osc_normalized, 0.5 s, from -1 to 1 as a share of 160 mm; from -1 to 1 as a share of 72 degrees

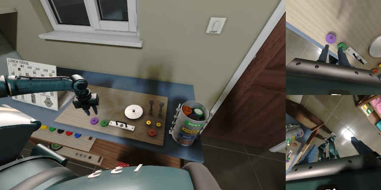R 281 -380 380, 0 1 -100, -48 -88 -1, 110. L 365 453 101, 0 0 -100, 58 -82 0, 30. Base. Head 23 43. Camera 106 32 613, 67 29 -68, 39 -92 0

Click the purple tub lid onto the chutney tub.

[0.000, 0.000, 0.000, 0.000, 0.000, 0.000, -1.00, -0.018, 0.076, -0.202, 0.000, -0.005, 0.026, 0.45, 0.000, 0.000, 0.000, 0.000, 0.000]
